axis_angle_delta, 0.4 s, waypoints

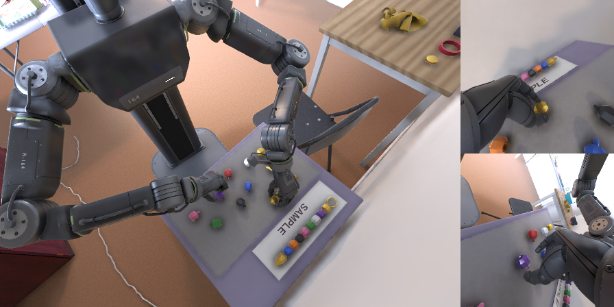R 430 -7 42, 32 13 -94, -38 92 0, 27, tips 13 12 105, 13 66 105, 5 37 62, -9 34 56, -18 33 50. L 547 118 21, 0 -34 -94, -100 -1 0, 13, tips 12 -20 105, 13 -54 106, 5 -37 63, -8 -34 56, -17 -33 50. Base. Camera 660 -50 711, -42 19 -89, 57 82 -9

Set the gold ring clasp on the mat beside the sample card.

right position: 0.0 0.0 0.0; gripper: 2.7; thumb: 0.0 0.0 0.0; index: 0.0 0.1 0.0; middle: 0.1 0.0 0.0; ring: 0.0 0.0 0.0; little: 0.0 0.0 -0.1
left position: 1.0 -5.0 3.0; rotation: 0.00 0.00 -1.00 20.9; gripper: 0.0; thumb: 0.2 -1.8 -0.4; index: 0.2 1.3 -0.4; middle: 0.0 0.0 -0.4; ring: 0.0 0.0 -0.3; little: 0.0 0.0 -0.2
base: 0.0 0.0 0.0
